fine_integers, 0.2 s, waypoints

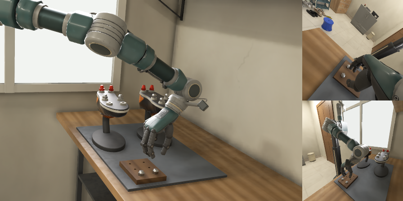R 414 -534 92, 1 0 -100, -99 17 -1, 30, tips 15 24 124, 24 69 125, 6 69 125, -10 40 66, -22 39 60. Base. Camera -385 -1273 533, 69 68 -25, 72 -69 10
41367,-53428,9234,-20147,23971,-71,3004,1462,2408,12419,2415,6931,12495,604,6892,12545,-967,3989,6569,-2160,3878,5986,0,0,0

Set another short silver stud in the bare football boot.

41168,-54288,7343,-20870,23386,-170,2978,1476,2403,12417,2413,6936,12493,601,6897,12542,-970,3980,6565,-2144,3880,5996,0,-5,-3
